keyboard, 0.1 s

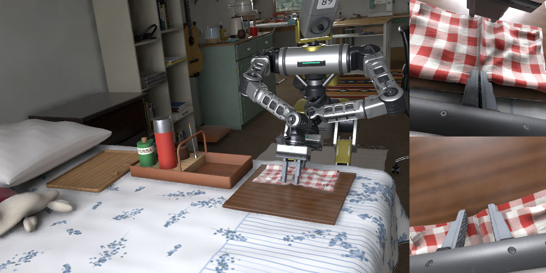R 233 611 1311, -22 91 -35, -84 0 54, 34. L 299 609 1431, -38 71 -59, -84 0 54, 2. Base. Camera 641, -3 30 95, 99 11 0

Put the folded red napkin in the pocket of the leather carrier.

R> z3 L> z2
